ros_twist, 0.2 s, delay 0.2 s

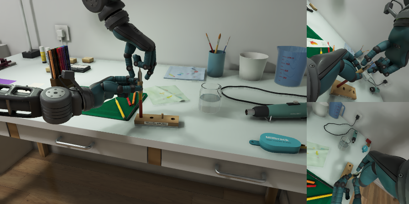R 482 -147 155, -4 6 -100, 8 -99 -6, 15, tips 15 26 125, 15 68 126, 6 43 72, -10 40 66. L 480 -141 117, 28 -96 -3, -96 -28 1, 9, tips 15 -36 124, 22 -60 124, 4 -60 123, -10 -40 67. Base. Camera -123 -373 372, 86 27 -43, 29 -96 0

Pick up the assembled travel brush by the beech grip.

right_twist: {linear: {x: 0.000, y: -0.001, z: 0.101}, angular: {x: -0.05, y: -0.04, z: 1.04}}
right_gripper: {position: 0.015}
right_thumb: {thumb_x: 0.000, thumb_y: 0.000, thumb_z: 0.000}
right_index: {index_x: 0.000, index_y: 0.000, index_z: 0.000}
right_middle: {middle_x: -0.002, middle_y: 0.004, middle_z: 0.006}
right_ring: {ring_x: 0.000, ring_y: 0.000, ring_z: 0.000}
left_twist: {linear: {x: 0.000, y: 0.000, z: 0.000}, angular: {x: 0.00, y: 0.00, z: 0.00}}
left_gripper: {position: 0.000}
left_thumb: {thumb_x: 0.000, thumb_y: 0.000, thumb_z: 0.000}
left_index: {index_x: 0.000, index_y: 0.000, index_z: 0.000}
left_middle: {middle_x: 0.000, middle_y: 0.000, middle_z: 0.000}
left_ring: {ring_x: 0.000, ring_y: 0.000, ring_z: 0.000}
cmd_vel: {linear: {x: 0.000, y: 0.000}, angular: {z: 0.00}}
